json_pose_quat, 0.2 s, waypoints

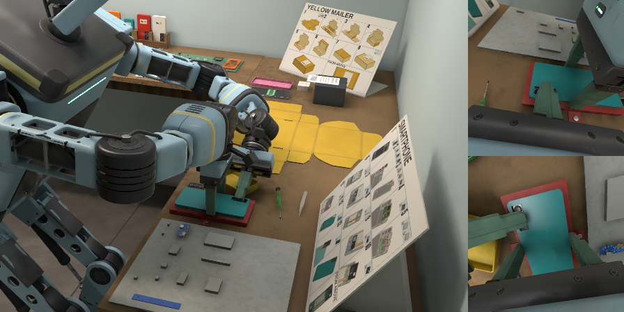R 479 0 29, 0 0 -100, 0 -100 0, 77. L 530 30 32, -5 -86 -51, -100 7 -2, 0. Base. Camera 728 -940 676, -19 86 -48, 97 24 4
{"right": {"position": [0.479, 0.000, 0.029], "rotation": [0.000, 1.000, 0.001, 0.002], "gripper": 0.077}, "left": {"position": [0.530, 0.030, 0.032], "rotation": [0.355, 0.591, -0.639, 0.343], "gripper": 0.000}, "base": [0.000, 0.000, 0.000]}

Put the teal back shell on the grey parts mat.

{"right": {"position": [0.480, 0.000, 0.036], "rotation": [0.000, 1.000, 0.000, 0.003], "gripper": 0.067}, "left": {"position": [0.527, 0.032, 0.009], "rotation": [0.347, 0.600, -0.645, 0.321]}}
